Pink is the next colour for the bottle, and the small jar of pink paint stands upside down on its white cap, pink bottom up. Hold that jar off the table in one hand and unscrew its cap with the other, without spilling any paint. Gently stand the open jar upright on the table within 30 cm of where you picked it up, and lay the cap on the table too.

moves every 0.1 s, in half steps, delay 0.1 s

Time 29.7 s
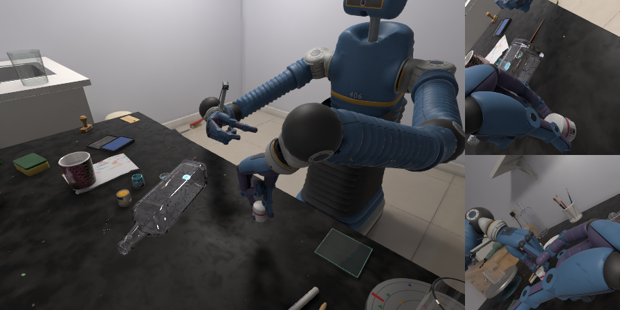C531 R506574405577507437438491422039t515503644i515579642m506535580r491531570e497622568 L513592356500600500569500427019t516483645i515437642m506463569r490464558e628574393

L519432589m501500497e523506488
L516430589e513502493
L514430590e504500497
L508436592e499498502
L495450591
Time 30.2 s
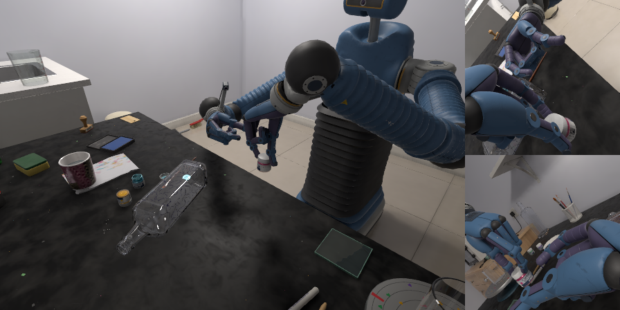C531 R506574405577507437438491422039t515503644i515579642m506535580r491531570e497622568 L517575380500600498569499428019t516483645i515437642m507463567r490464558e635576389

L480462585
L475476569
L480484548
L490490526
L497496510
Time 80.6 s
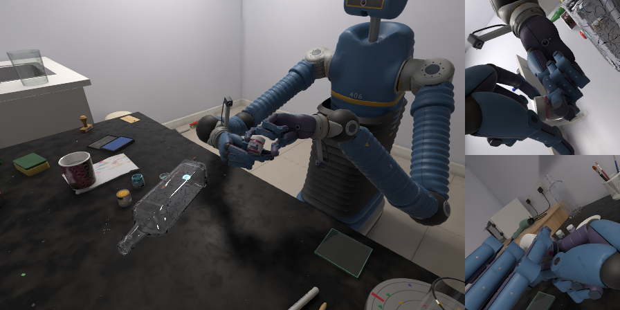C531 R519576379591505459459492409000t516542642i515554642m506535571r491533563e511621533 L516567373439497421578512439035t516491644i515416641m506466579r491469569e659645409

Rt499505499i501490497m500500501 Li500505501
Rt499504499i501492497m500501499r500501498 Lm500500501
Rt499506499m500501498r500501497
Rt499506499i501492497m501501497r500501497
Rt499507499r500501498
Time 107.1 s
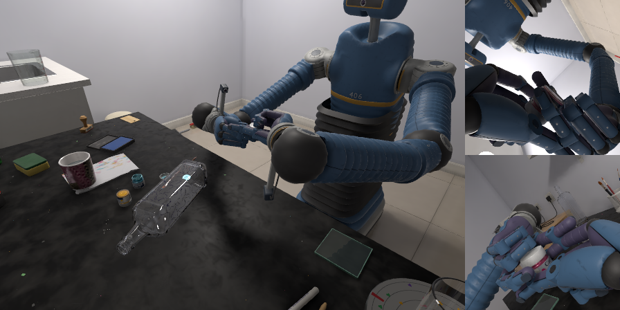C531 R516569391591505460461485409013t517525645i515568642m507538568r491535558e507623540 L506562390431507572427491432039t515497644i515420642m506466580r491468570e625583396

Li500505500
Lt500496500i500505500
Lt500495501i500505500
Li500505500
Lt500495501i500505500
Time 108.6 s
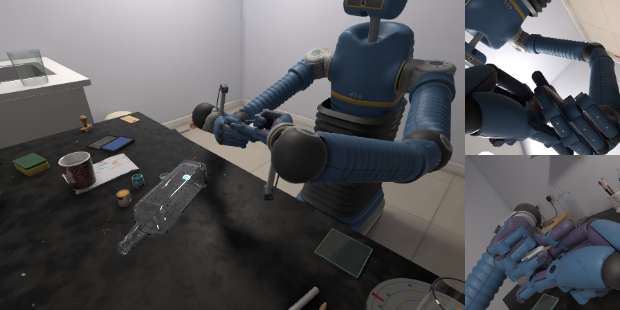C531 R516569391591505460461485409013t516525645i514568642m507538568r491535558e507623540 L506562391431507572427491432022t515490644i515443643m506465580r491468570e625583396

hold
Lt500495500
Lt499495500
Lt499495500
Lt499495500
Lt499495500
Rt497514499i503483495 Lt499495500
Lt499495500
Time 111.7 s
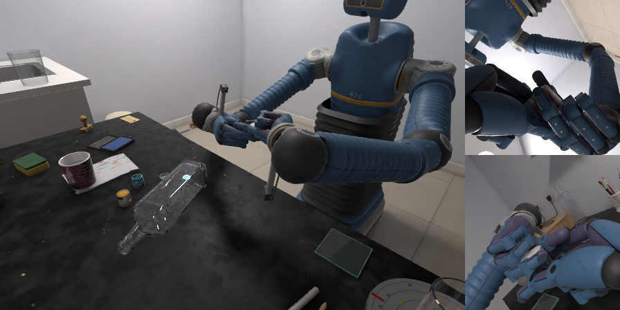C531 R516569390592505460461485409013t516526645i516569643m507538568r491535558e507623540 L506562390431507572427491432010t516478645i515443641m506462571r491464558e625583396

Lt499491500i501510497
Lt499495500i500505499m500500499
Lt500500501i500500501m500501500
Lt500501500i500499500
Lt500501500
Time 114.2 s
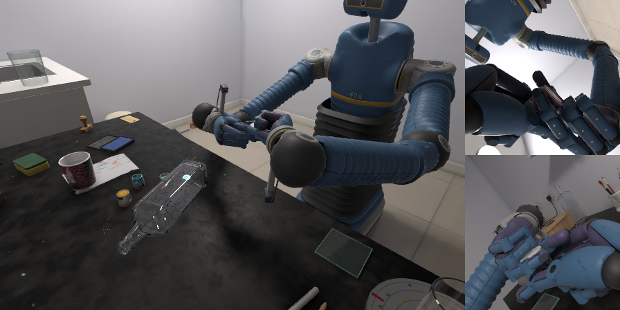C531 R516569391592505460461485409013t516525645i515568642m507538568r491535558e507623540 L505562390432506573427495432007t515476645i515444640m506463575r491468565e624584397

Lm501500496r500499497
Lr500499497
Lr500499497
Rt500527497i502470489m500499499 Lt501472497i503525489m500500496r500499498
Rt502543492i504458480 Lt502456492i505536480r500498499
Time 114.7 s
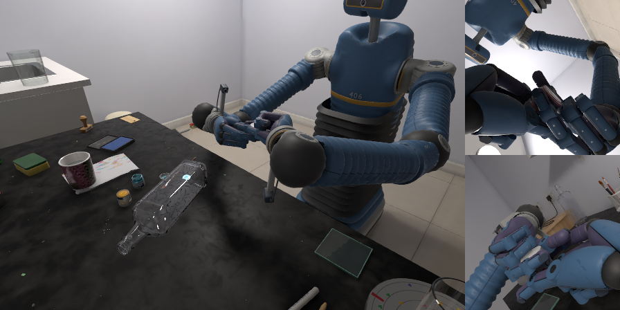C531 R516569391592505460461485409013t516525645i515568642m507538568r491535558e507623540 L505562390432507573427495432007t515476645i515444640m507462573r491466559e624583397

Rt502544492i505457480 Lt502455492i506536480r500498499
Rm500499498 Lt502457491m500500496
Ri505457480 L503498502500492500500i505534483
L503498502500478500500
L507498499500468500500
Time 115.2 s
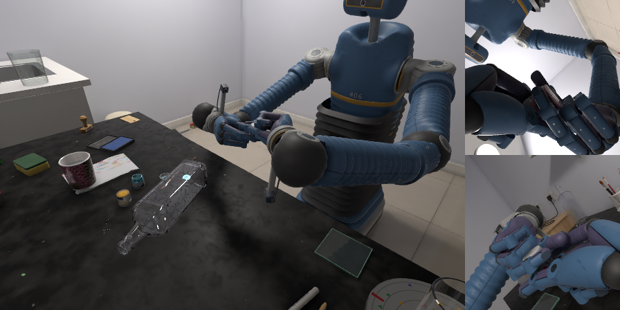C531 R517569391592505461462485409007t516532646i514569642m506538568r491535558e507623540 L505562390429507570430495429000t514468646i516446639m506462572r491464558e625584396

L509498500500466500500
L508498502502466501500e553558486
L506498501502466501500e548560492
Rt501538491i506459481 L506498501502464501500
L506500501502464501500
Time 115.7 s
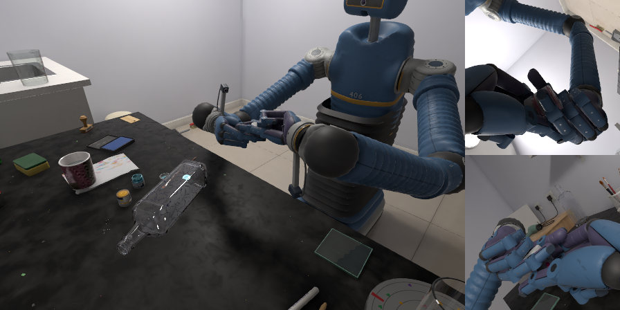C531 R517569391592505461462485409005t517533646i514566642m506538568r491535558e507623540 L505562388412507546453495412000t514468646i515445639m506461572r491464558e640597391

L506496501501472503500t504462491i505534483m501500496r500500499
hold
L504500505500494500500
Li504533484
hold
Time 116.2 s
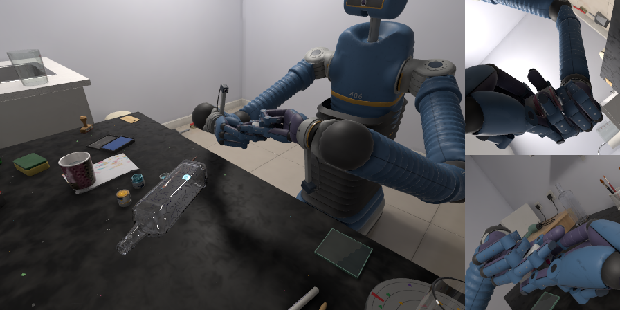C531 R517569391592505461462485409002t516535646i516567642m506538568r491535558e507623540 L505562387406507533467495406000t513468646i516445639m506461572r491464557e648603389

L501500503502492501500
L498500499502480501500
L497500498502472501500
L496500495500468500500t505462491i503532485e535520495
L497500496499474502500
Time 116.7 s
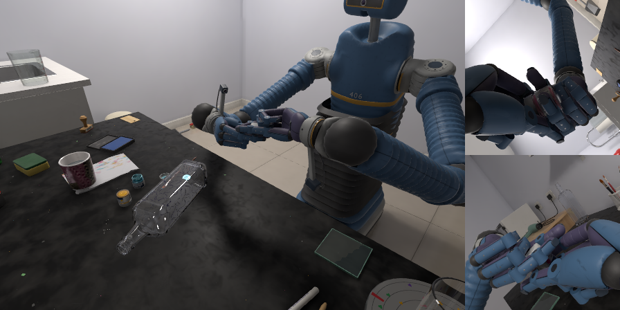C531 R517569390592505461462485409001t516537646i516567642m506538568r491535558e507623540 L504562385402507520480495402000t514467646i517446639m506461572r491464557e652605388

hold
hold
hold
hold
L501500498504486500500t505465491i503530487
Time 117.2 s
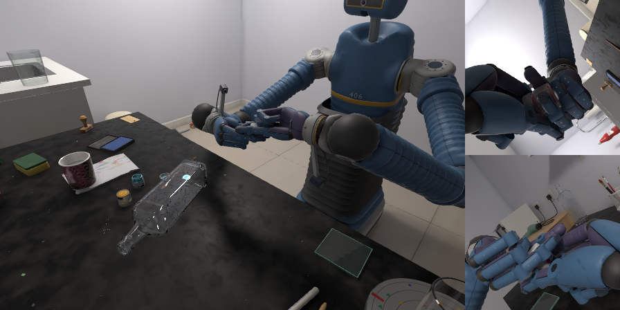C531 R516569390592505461462485409001t516537646i516567642m506538568r491535558e507623540 L504562384401507512488495401000t515465646i516447639m506461572r491464557e656607387

L501502498507472499500
L504502497508468502500i504531486e540520495
L504502497507470504500i504532484
L503502499503480502500i504529486
Ri504463485
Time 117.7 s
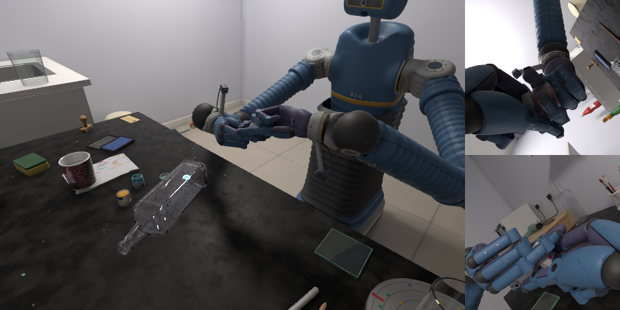C531 R517569390592505461462485409000t516538646i516565641m506538568r491535558e507623540 L504562382401506490510501400000t516462646i515447639m506460571r491464557e664609386

hold
hold
L496500503
L494500503
L491500504t501467490i505529487
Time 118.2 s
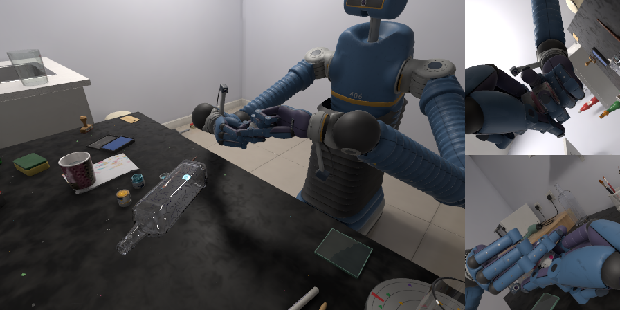C531 R516569390592505461462485409000t516538646i513565641m506538567r491535558e507623540 L504562382401506489511502401000t517462646i515447638m507461571r491464557e665609385

L489500503500498500500
L491500504
L491500504
Rt500533490i506463484
hold
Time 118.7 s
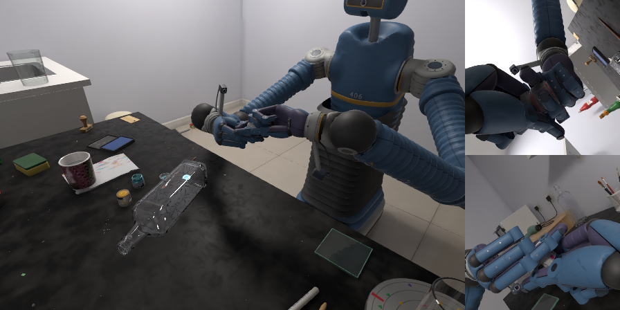C531 R516569391592504460461485409000t517538646i513564641m507538567r491535558e507623540 L502562382401507489511502401000t516464645i516447639m506460570r491464557e663609386

Lt502466492
Rt500534491i502464485
L497502501499496502500
R507492504502500501500 L498504499502486501500
R507492504507500499500 L501504498503474499500
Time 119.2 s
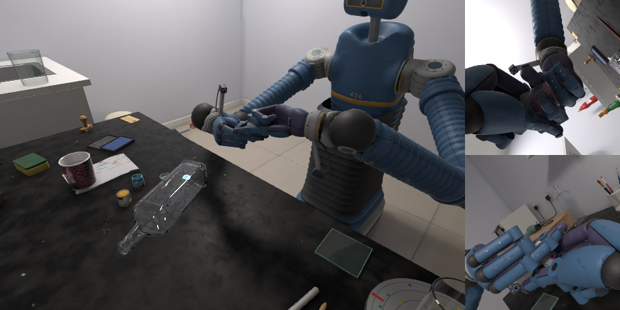C531 R516569391592505460461486409000t516538645i516565641m506538567r491535558e507623540 L502562382401507487513502401000t515461646i516447639m506460570r491464557e663609386

R508490507508500498500 L501502498504466500500
R506488506508502498500 L503500499504468500500e534476485
R504492505 L503502499502480501500
R504492505501502503500 L500500500t502469491i504531485
L497504501500496500500
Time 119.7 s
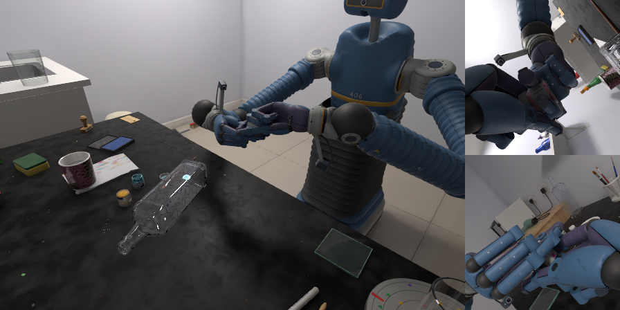C531 R516569391592504461461494408000t515537645i516564640m506539567r491535558e505620541 L504562381406508467534506406000t516460646i516447639m506460570r491464557e672604382

Rt502534491
hold
L499500502500496500500
L500502500500484500500
R503492504502502501500 L502502497501472498500
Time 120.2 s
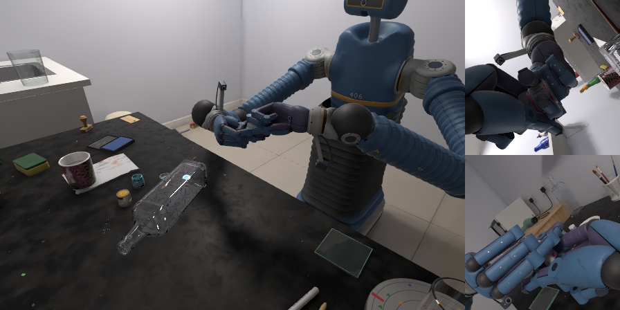C531 R516569391592505461462494408000t516538645i516564640m506539567r491535558e505620542 L504562380407509465535507407000t516460646i516447639m506460570r491464557e672603382

L505500498501468498500
R503490504502504501500 L506500501503470499500
R503494504 L502504501503480499500e496506503
hold
hold
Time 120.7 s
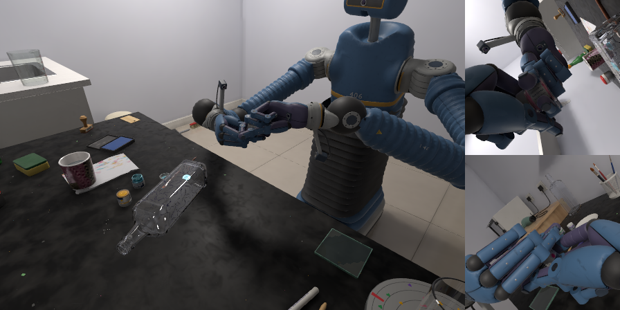C531 R517569391592504461461496408000t516537645i516564640m506538567r491535558e504619542 L505563379416511447554509416000t516460646i516450638m506460570r491464557e675597380

hold
L503502502498488499500
L503502502501476498500
L504504500503470499500
L504502500503470499500
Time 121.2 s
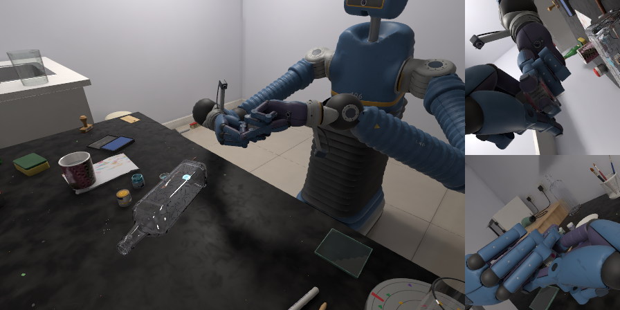C531 R517569391592505461461496408000t516537645i516564640m506538567r491535558e504619542 L506563378422513439562510422000t515461646i516450638m506460570r491464557e673601381

L504502500500480500500
hold
Rt503534491 L502500501
L502502501498496499500
hold
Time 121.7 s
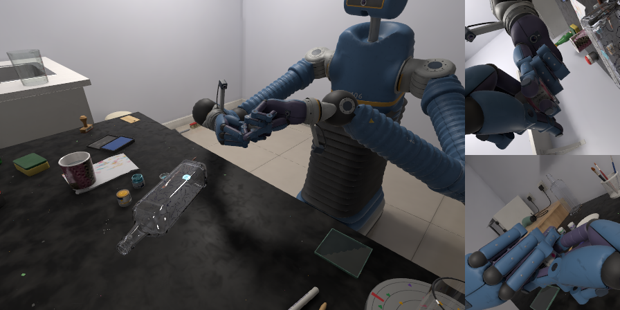C531 R517568391592505461461496408000t516538646i516564640m506538567r491535558e504619542 L507563378429514431570511429000t516461646i516450638m506460570r491464557e669609385

L499502502
L499502502498496499500
L502502501501484498500
L505502503504472497500
L505504503504466497500i504527487
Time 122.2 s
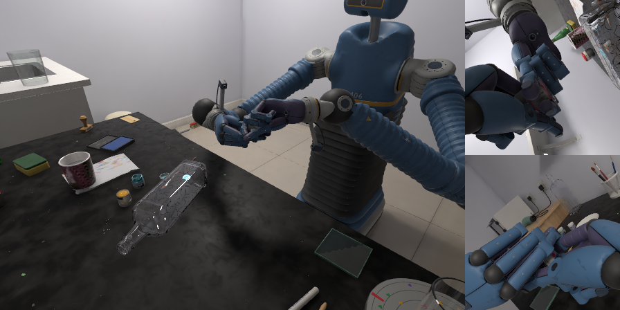C531 R517569391592505461461496408000t516538646i516564640m506538567r491535558e505619542 L507563377433516427575511434000t516461646i516450638m506460570r491464557e667611386

L505502503504466497500
L505502503503478499500
hold
hold
L503502499
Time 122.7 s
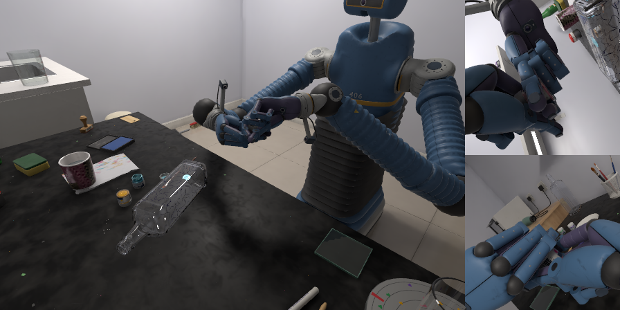C531 R517568391592505461461496408000t517540646i516562640m506538567r491535558e504619542 L509563377447519417585513449000t516461646i515450638m506460570r491464557e658618392

R498494503 L502502501498496499500
L503504502501486498500
Re498496499 L505506503504476497500
L507508504505472496500
R498492503t502532491i503468487 L507508504505470496500
